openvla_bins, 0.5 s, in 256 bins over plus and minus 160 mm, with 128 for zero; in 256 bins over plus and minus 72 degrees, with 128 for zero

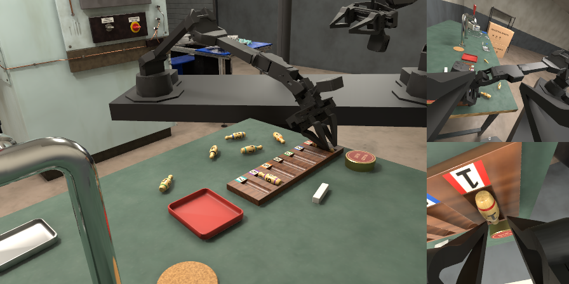R 287 4 843, 47 87 -15, 77 -33 55, 29. L 330 -290 878, -87 45 -21, -42 -44 79, 66. Camera 399, -5 -91 -41

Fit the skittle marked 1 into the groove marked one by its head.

123 93 118 128 127 127 159 128 128 128 128 128 128 255
